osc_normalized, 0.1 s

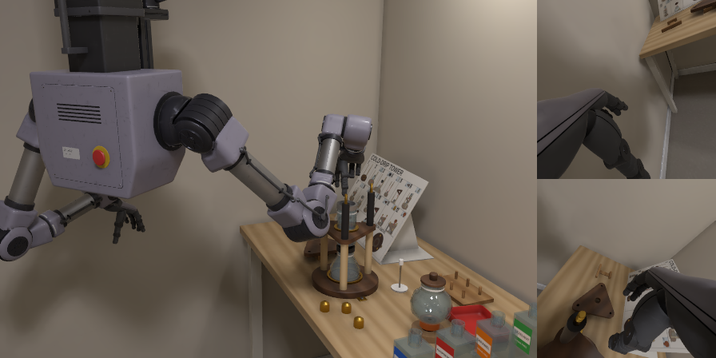R 564 -349 265, -1 3 -100, 88 47 0, 68, tips 15 5 124, 24 88 125, 5 88 125, -11 40 66, -27 38 59. L 333 307 81, 0 -1 -100, -100 1 0, 96, tips 15 12 123, 26 -105 124, 5 -106 125, -16 -106 122, -40 -102 103. Base. Camera -827 -835 706, 85 45 -27, 47 -88 -1

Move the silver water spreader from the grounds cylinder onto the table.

[-0.101, -0.055, 0.047, 0.006, -0.011, 0.103, -0.42, 0.000, 0.000, 0.000, 0.000, 0.000, 0.000, 0.000, 0.000, 0.000, 0.000, 0.000, 0.000, 0.000, 0.000, 0.000, 0.000, 0.000, 0.000, 0.000, 0.000, 0.000, -1.00, 0.000, 0.000, 0.000, 0.000, 0.000, 0.000, 0.000, 0.000, 0.000, 0.000, 0.000, 0.000, 0.000, 0.000, 0.000, 0.000, 0.000, 0.000]
